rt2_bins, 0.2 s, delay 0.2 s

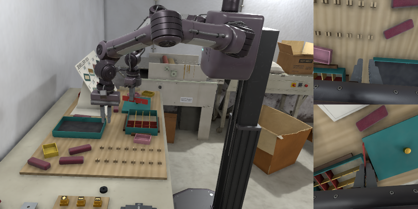R 472 -101 109, 0 -1 -100, -30 -95 1, 2. L 556 198 124, 0 0 -100, 100 -1 0, 13. Base. Camera 390 1134 592, -4 -92 -38, -100 2 6

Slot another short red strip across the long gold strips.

0 116 154 120 130 128 146 255 128 128 128 128 128 128 226 128 128 128
